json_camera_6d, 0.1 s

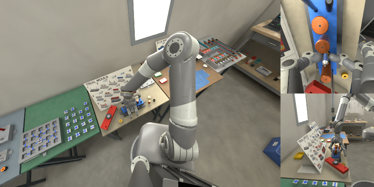R -91 121 868, -1 49 87, 38 81 -45, 14, tips 0 -22 158, 30 94 176, 0 14 160, -30 94 176. Base. Camera 859, 0 -52 -85
{"arm": {"position": [-0.091, 0.121, 0.868], "rotation": [0.924, -0.328, 0.198, 0.383, 0.808, -0.447], "gripper": 0.014, "thumb": [0.000, -0.022, 0.158], "index": [0.030, 0.094, 0.176], "middle": [0.000, 0.014, 0.160], "ring": [-0.030, 0.094, 0.176]}, "base": [0.000, 0.000, 0.000]}

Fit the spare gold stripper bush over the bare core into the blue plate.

{"arm": {"position": [-0.091, 0.122, 0.870], "rotation": [0.923, -0.329, 0.198, 0.384, 0.808, -0.446], "gripper": 0.000, "thumb": [0.000, -0.014, 0.154], "index": [0.030, 0.095, 0.176], "middle": [0.000, 0.002, 0.153], "ring": [-0.030, 0.094, 0.176]}, "base": [0.000, 0.000, 0.000]}
